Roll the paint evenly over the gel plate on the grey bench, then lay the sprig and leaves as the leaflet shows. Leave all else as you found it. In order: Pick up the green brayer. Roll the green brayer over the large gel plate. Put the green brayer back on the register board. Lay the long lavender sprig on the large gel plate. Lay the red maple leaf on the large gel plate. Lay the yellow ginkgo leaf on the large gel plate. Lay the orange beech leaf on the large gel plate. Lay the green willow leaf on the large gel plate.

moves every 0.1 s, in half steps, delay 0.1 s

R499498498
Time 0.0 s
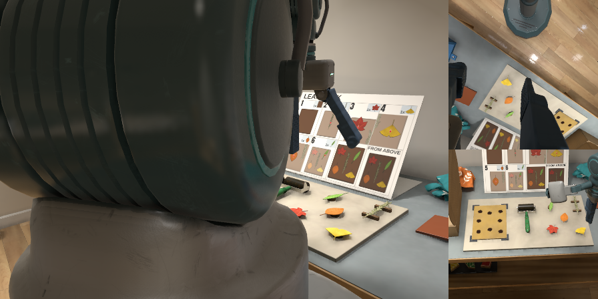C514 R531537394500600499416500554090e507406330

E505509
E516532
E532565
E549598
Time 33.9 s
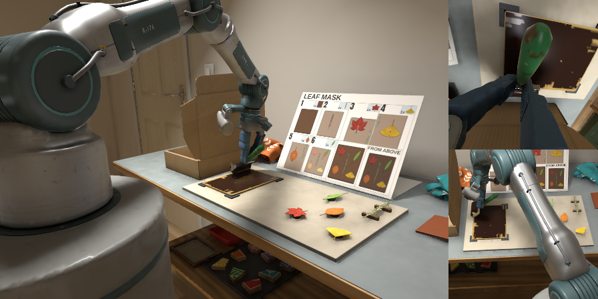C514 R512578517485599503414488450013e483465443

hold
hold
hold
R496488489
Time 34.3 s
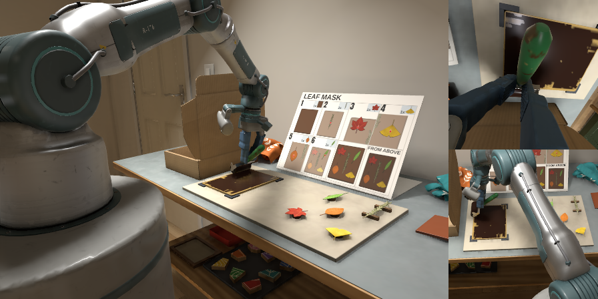C514 R512578517485599503414488450013e483465443

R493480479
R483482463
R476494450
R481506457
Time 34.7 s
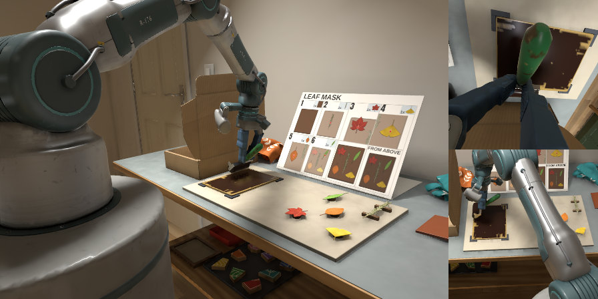C514 R509576510485599503414489450013e482456439

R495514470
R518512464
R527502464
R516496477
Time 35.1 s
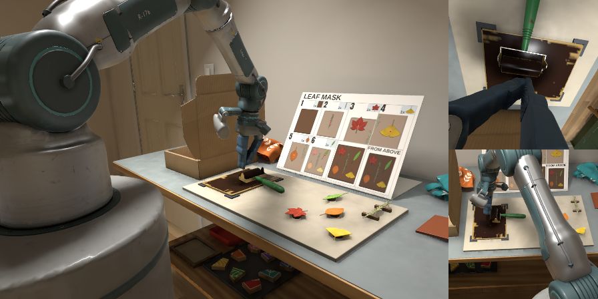C514 R511578503485599503414488450000e484453437

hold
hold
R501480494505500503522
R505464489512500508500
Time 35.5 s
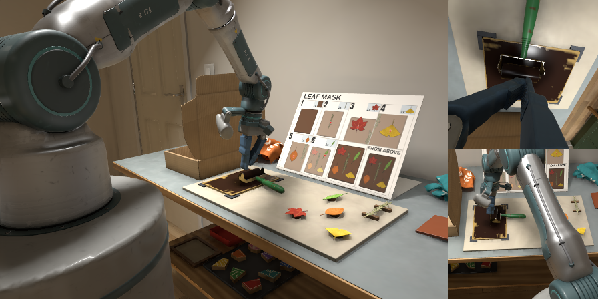C514 R512577502484599504414488450000e484452435

R512466481522500515500
R514484476528498520500
R516490472533498523500
R517490473533500523500
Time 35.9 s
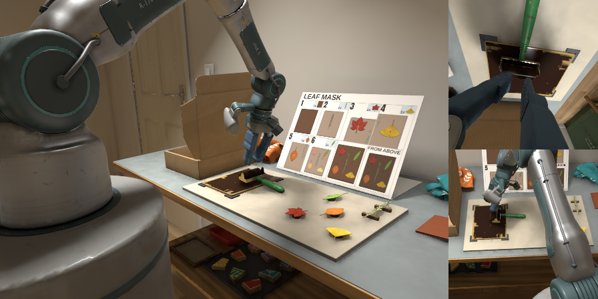C514 R514573497471593523416487447022e491446427

R517488473533500524500
R514488474533500524500
R515488474531500524500
R516488472532500523500
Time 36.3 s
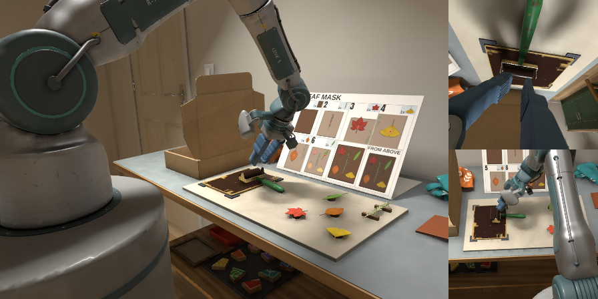C514 R518571492456578544419485444022e501448419

R516490474530500523500
R513490477525500520500
R505492487516500512500
hold
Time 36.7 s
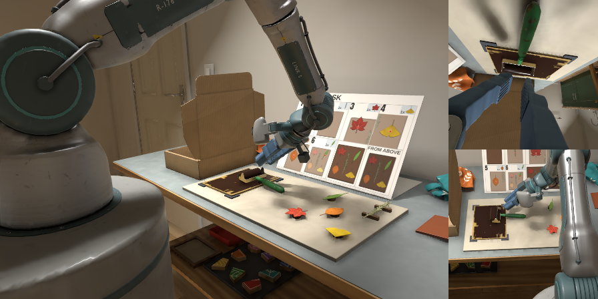C514 R522569487446563557421485441022e510453414

hold
hold
R493520505
R489542509
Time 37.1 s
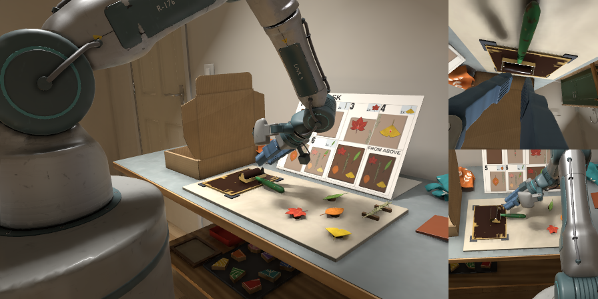C514 R521571488446562557421485441022e510455415

R489556509500502500500
R493552507
R493538507500502500500
R493524507
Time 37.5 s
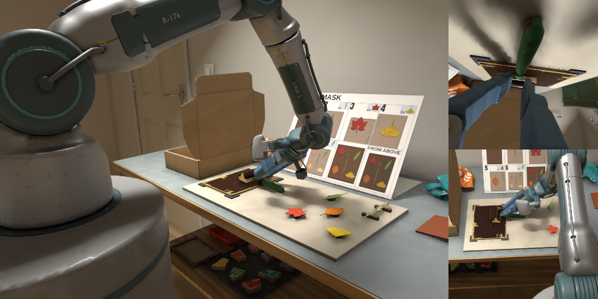C514 R519582490446562557420484442022e512463418

R495514508
R497510508
R498504506
hold
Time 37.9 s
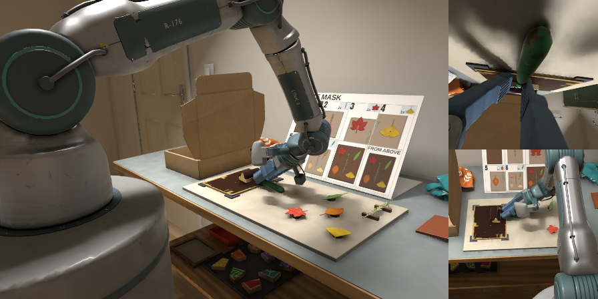C514 R519584491446562557420484442022e512466419

hold
hold
R496500500
R496502500
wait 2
R496500500500500500489
hold
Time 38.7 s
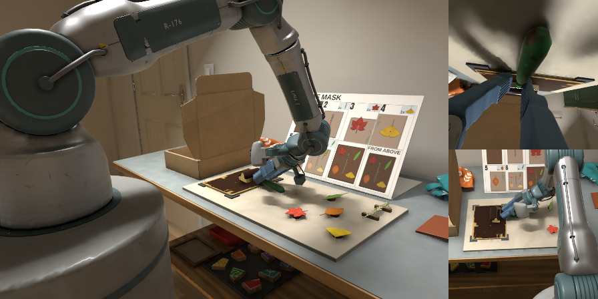C514 R519585491447562557420485442022e512466419

hold
hold
hold
R493490505492500495496
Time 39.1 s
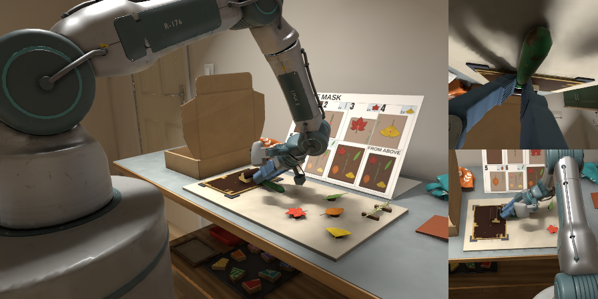C514 R519585491447562557420485442014e512466419

R489482511485500489505
R482478518478498483500
R480480521473498481500
R482484522470498478500
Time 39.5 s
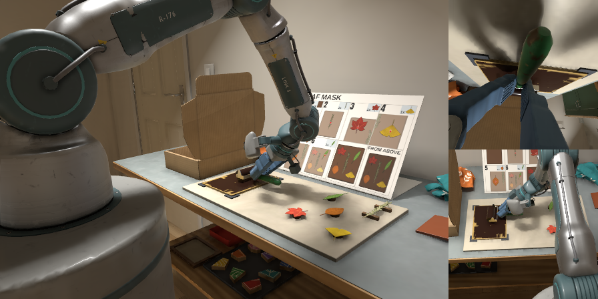C514 R516582495453575546419484444014e504457423

R483484522471500479500
R481484523471500479500
R481484523472500479500
R480486522470500477500
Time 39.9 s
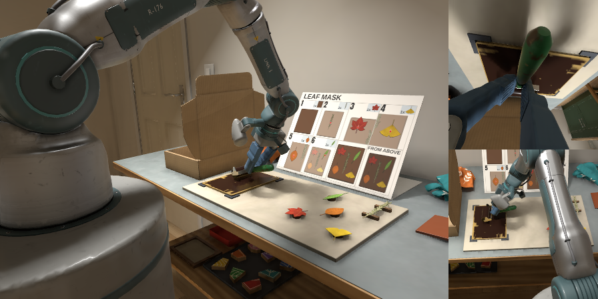C514 R513579500466590528417485447014e494452429

R479488524471500477500
R478490525472500479500
R478492523474500481500
R487498514480500486500
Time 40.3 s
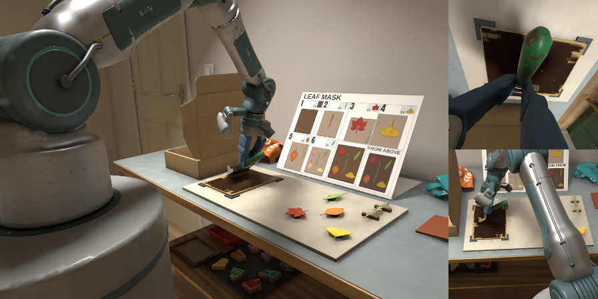C514 R509577506481598508415488450014e484453437

R493508505488500492500
hold
R498502499
hold
